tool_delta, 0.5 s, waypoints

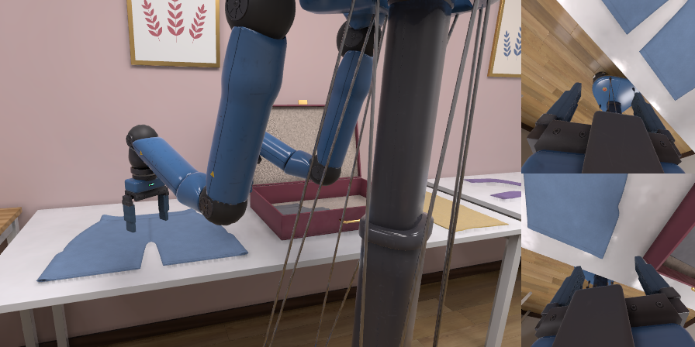R -68 364 1157, 0 100 0, 59 0 81, 94. L -298 364 882, 0 100 0, 59 0 81, 94. Base. Camera 566, 0 25 97, 100 -2 0

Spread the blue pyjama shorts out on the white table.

R501500501500500500500 L501500501500500500500 B566549500
